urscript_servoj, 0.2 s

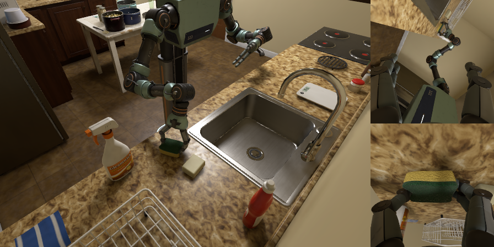R joints 12 44 102 21 -104 -22, 482 -526 934, 13 -40 -91, 92 39 -4, 68, tips 0 -45 146, 12 39 147, -12 40 147. L joints -6 40 129 -71 73 -30, 356 106 1072, 1 -97 -26, 50 -22 84, 126, tips 0 75 145, 12 -74 147, -12 -74 147. Torso joints 729. Camera 928 -874 1608, -52 49 -69, 69 72 -1
servoj([0.2011, 0.7615, 1.7837, 0.3583, -1.8198, -0.3854]) # right
rq_move(118) # right
set_thumb([0.000, -0.045, 0.146]) # right
set_index([0.012, 0.039, 0.147]) # right
set_middle([-0.012, 0.040, 0.147]) # right
servoj([-0.1092, 0.6912, 2.2436, -1.2466, 1.2737, -0.5204]) # left
rq_move(0) # left
set_thumb([0.000, 0.075, 0.145]) # left
set_index([0.012, -0.074, 0.147]) # left
set_middle([-0.012, -0.074, 0.147]) # left
set_torso([0.729])

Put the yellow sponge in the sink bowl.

servoj([0.0450, 0.9574, 1.8730, 0.5499, -1.7408, -0.2417]) # right
rq_move(150) # right
set_thumb([0.000, -0.038, 0.145]) # right
set_index([0.012, 0.034, 0.147]) # right
set_middle([-0.012, 0.035, 0.147]) # right
servoj([-0.1073, 0.6877, 2.2425, -1.2491, 1.2766, -0.5186]) # left
set_thumb([0.000, 0.075, 0.146]) # left
